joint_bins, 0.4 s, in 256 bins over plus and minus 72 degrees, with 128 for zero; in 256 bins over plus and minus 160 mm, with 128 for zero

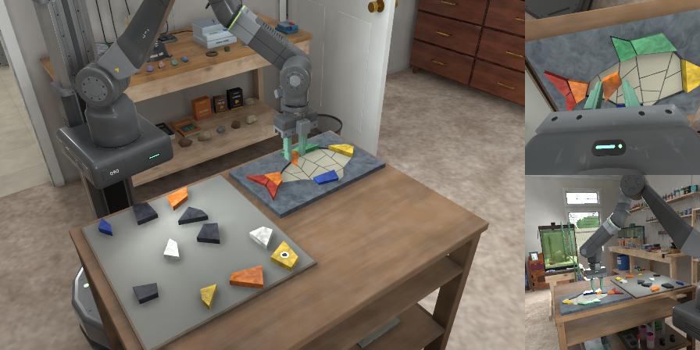R joints -41 50 78 0 53 50, 520 314 58, 0 -1 -100, 14 99 -1, 35. Torso joints 483. Base. Camera 1300 -426 719, -65 52 -56, 64 77 -3

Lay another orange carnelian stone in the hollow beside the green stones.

122 131 125 128 128 144 0 128 128 128 128
